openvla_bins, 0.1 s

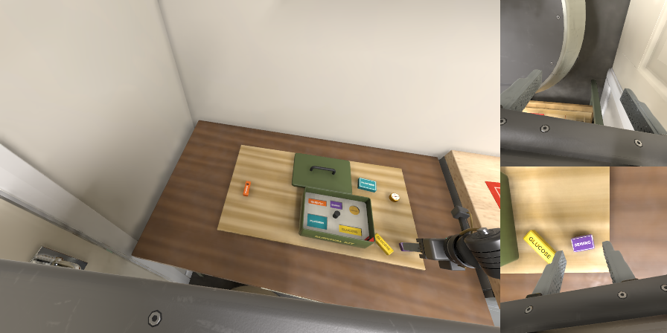R 470 225 619, 0 29 96, 100 1 -1, 52. L -270 642 886, 1 50 87, -94 -28 17, 110. Camera 1519, 0 -57 -82

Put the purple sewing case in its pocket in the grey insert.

127 129 133 128 129 130 120 128 128 128 128 128 128 255
